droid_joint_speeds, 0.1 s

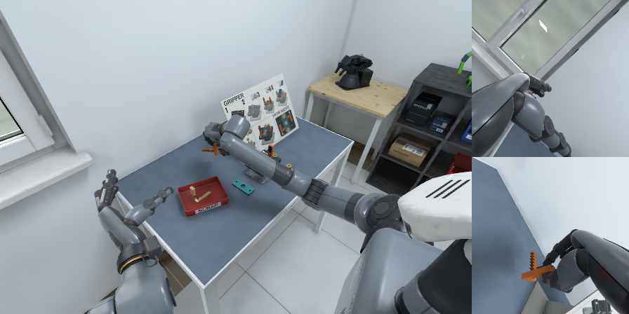R joints 38 35 -8 85 11 -72 5, 731 -394 941, 22 -38 -90, 97 7 21, 2, tips 15 33 123, 24 56 125, 6 45 64, -14 42 57. L joints 29 25 7 125 -135 56 -97, 556 68 1204, 39 -92 -1, -91 -39 -14, 96, tips 17 13 122, 29 -106 123, 6 -107 125, -18 -107 121. Torso joints 555. Camera 198 255 1582, 42 -63 -65, -84 -55 0

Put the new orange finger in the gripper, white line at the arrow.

[0.15, -0.19, -0.17, -0.01, -0.77, -0.73, 0.84, 1.00, 0.000, 0.000, 0.000, 0.000, 0.000, 0.000, 0.000, 0.000, 0.000, 0.000, 0.000, 0.000, 0.00, 0.00, 0.00, 0.00, 0.00, 0.00, 0.00, 0.00, 0.000, 0.000, 0.000, 0.000, 0.000, 0.000, 0.000, 0.000, 0.000, 0.000, 0.000, 0.000, 0.000]
